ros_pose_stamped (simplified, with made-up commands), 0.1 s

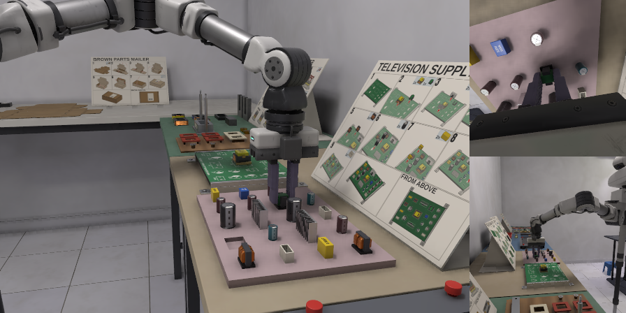R 751 43 33, 0 0 -100, 98 21 0, 20. Base. Camera 659 -623 279, 1 97 -25, 100 -1 0
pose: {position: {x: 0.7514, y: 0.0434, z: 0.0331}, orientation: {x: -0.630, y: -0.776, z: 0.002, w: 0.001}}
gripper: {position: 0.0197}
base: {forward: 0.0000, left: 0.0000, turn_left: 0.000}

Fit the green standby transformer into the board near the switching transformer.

pose: {position: {x: 0.7514, y: 0.0434, z: 0.0381}, orientation: {x: -0.630, y: -0.776, z: 0.002, w: 0.001}}
gripper: {position: 0.0000}
base: {forward: 0.0000, left: 0.0001, turn_left: 0.000}
